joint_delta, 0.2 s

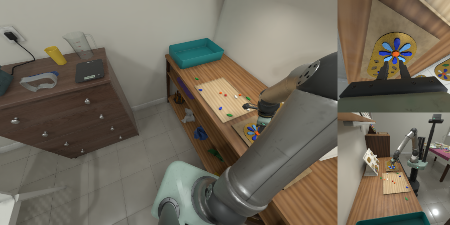R joints 4 23 -11 117 -30 45 -68, 448 -195 75, -11 -41 -91, 97 -24 0, 29. Torso joints 421. Base. Camera -1 177 641, 52 21 -82, 38 -93 0

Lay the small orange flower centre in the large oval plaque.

R496532539425571542496500 B500500500
